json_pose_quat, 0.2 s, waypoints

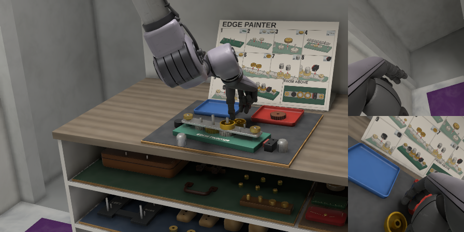R 442 -476 53, 0 1 -100, 87 -48 0, 52, tips 15 13 125, 23 80 125, 5 80 126, -11 40 66, -27 38 59. L 592 425 230, 0 0 -100, -100 0 0, 96, tips 15 12 123, 26 -105 124, 5 -106 125, -16 -106 122, -40 -102 103. Base. Camera -985 -478 599, 92 13 -36, 11 -99 -7
{"right": {"position": [0.442, -0.476, 0.053], "rotation": [0.002, -0.862, -0.507, -0.003], "gripper": 0.052, "thumb": [0.015, 0.013, 0.125], "index": [0.023, 0.080, 0.125], "middle": [0.005, 0.080, 0.126], "ring": [-0.011, 0.040, 0.066], "little": [-0.027, 0.038, 0.059]}, "left": {"position": [0.592, 0.425, 0.230], "rotation": [0.000, -0.707, 0.707, 0.000], "gripper": 0.096, "thumb": [0.015, 0.012, 0.123], "index": [0.026, -0.105, 0.124], "middle": [0.005, -0.106, 0.125], "ring": [-0.016, -0.106, 0.122], "little": [-0.040, -0.102, 0.103]}, "base": [0.000, 0.000, 0.000]}

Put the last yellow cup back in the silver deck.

{"right": {"position": [0.439, -0.476, 0.039], "middle": [0.005, 0.081, 0.126], "ring": [-0.012, 0.040, 0.065], "little": [-0.027, 0.038, 0.060]}}
